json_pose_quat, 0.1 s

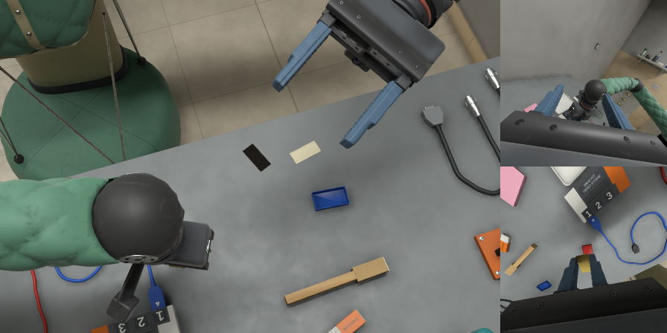R 674 272 120, -4 7 -100, -34 -94 -6, 22. L 628 445 392, 63 -77 -9, -74 -63 23, 72. Camera 861 334 856, -37 7 -93, 19 98 0
{"right": {"position": [0.674, 0.272, 0.120], "rotation": [0.033, -0.984, 0.172, 0.025], "gripper": 0.022}, "left": {"position": [0.628, 0.445, 0.392], "rotation": [0.358, 0.700, -0.236, 0.570], "gripper": 0.072}}

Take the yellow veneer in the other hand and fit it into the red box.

{"right": {"position": [0.674, 0.269, 0.109], "rotation": [0.006, -0.983, 0.185, 0.008], "gripper": 0.019}}
